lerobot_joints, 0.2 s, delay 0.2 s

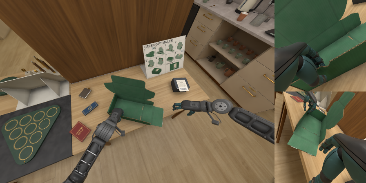R joints 79 84 -102 115 115 -39 -56, 422 -302 894, 2 8 -100, 41 91 8, 85, tips 15 -3 124, 23 97 126, 6 97 125, -10 40 66. L joints -12 18 -26 132 -7 -73 23, 402 118 844, 11 -1 -99, -98 16 -11, 17, tips 15 -29 124, 24 -61 125, 6 -61 125, -10 -40 66. Torso joints 357. Base. Head 0 60. Camera 227 0 1505, 50 0 -87, 0 -100 0
{"right_j1.pos": 78.5, "right_j2.pos": 84.4, "right_j3.pos": -102.4, "right_j4.pos": 114.8, "right_j5.pos": 115.1, "right_j6.pos": -38.6, "right_j7.pos": -56.1, "right_grip.pos": 89, "right_thumb_x.pos": 15.1, "right_thumb_y.pos": -3.4, "right_thumb_z.pos": 124.1, "right_index_x.pos": 23.4, "right_index_y.pos": 96.7, "right_index_z.pos": 125.5, "right_middle_x.pos": 5.9, "right_middle_y.pos": 96.7, "right_middle_z.pos": 125.4, "right_ring_x.pos": -10.2, "right_ring_y.pos": 40.4, "right_ring_z.pos": 66.5, "left_j1.pos": -12.4, "left_j2.pos": 17.9, "left_j3.pos": -25.9, "left_j4.pos": 132.4, "left_j5.pos": -6.5, "left_j6.pos": -73.2, "left_j7.pos": 23.4, "left_grip.pos": 17, "left_thumb_x.pos": 15.4, "left_thumb_y.pos": -29.0, "left_thumb_z.pos": 124.1, "left_index_x.pos": 24.0, "left_index_y.pos": -60.5, "left_index_z.pos": 125.5, "left_middle_x.pos": 6.2, "left_middle_y.pos": -60.9, "left_middle_z.pos": 125.3, "left_ring_x.pos": -10.3, "left_ring_y.pos": -40.3, "left_ring_z.pos": 65.7, "t1.pos": 357.2, "forward.pos": 0.0, "left.pos": 0.0, "turn_left.pos": 0.0, "pan.pos": 0.0, "tilt.pos": 60.0}

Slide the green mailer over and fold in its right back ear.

{"right_j1.pos": 78.5, "right_j2.pos": 84.4, "right_j3.pos": -102.4, "right_j4.pos": 114.8, "right_j5.pos": 115.2, "right_j6.pos": -38.6, "right_j7.pos": -56.2, "right_grip.pos": 89, "right_thumb_x.pos": 15.2, "right_thumb_y.pos": -3.4, "right_thumb_z.pos": 124.0, "right_index_x.pos": 23.3, "right_index_y.pos": 96.8, "right_index_z.pos": 125.5, "right_middle_x.pos": 5.9, "right_middle_y.pos": 96.8, "right_middle_z.pos": 125.4, "right_ring_x.pos": -10.2, "right_ring_y.pos": 40.4, "right_ring_z.pos": 66.4, "left_j1.pos": -12.5, "left_j2.pos": 17.9, "left_j3.pos": -26.0, "left_j4.pos": 132.4, "left_j5.pos": -6.7, "left_j6.pos": -73.1, "left_j7.pos": 23.5, "left_grip.pos": 4, "left_thumb_x.pos": 15.5, "left_thumb_y.pos": -34.9, "left_thumb_z.pos": 124.1, "left_index_x.pos": 24.1, "left_index_y.pos": -51.5, "left_index_z.pos": 125.6, "left_middle_x.pos": 6.2, "left_middle_y.pos": -52.7, "left_middle_z.pos": 125.4, "left_ring_x.pos": -10.3, "left_ring_y.pos": -40.3, "left_ring_z.pos": 65.8, "t1.pos": 357.2, "forward.pos": -0.1, "left.pos": 0.0, "turn_left.pos": 0.0, "pan.pos": -0.1, "tilt.pos": 60.0}
